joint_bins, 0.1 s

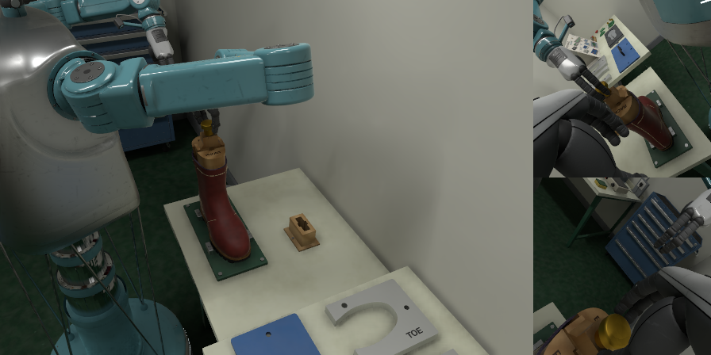R joints 108 51 -118 123 98 -35 -15, 377 -116 343, 0 0 -100, 19 98 -1, 45, tips 15 17 124, 21 78 126, 4 77 125. L joints 77 41 -69 100 106 -77 -50, 421 110 381, 1 0 -100, 26 97 0, 48, tips 15 -16 125, 21 -79 125, 4 -78 125. Torso joints 377. Base. Camera -256 -856 924, 60 51 -62, 65 -76 1

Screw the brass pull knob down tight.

117 122 143 114 148 106 86 120 128 128 128 128 128 128 128 128 128 128 128 128 128 128 128 128 128 128 128 128 128 128 128 128 128 128 127 128 128 128
